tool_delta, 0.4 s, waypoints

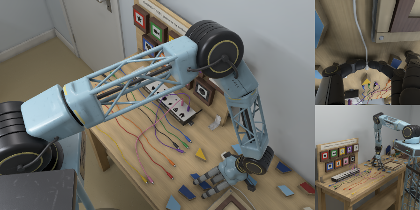R 256 1146 499, -29 94 20, -79 -12 -60, 4, tips 0 -16 158, 30 108 169, 0 11 160, -30 105 171. Base. Camera 1156, 0 80 60, 100 0 0

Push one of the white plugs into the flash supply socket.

R491502475500500500496t500504497i500489506m500494496r500492504 B500500500
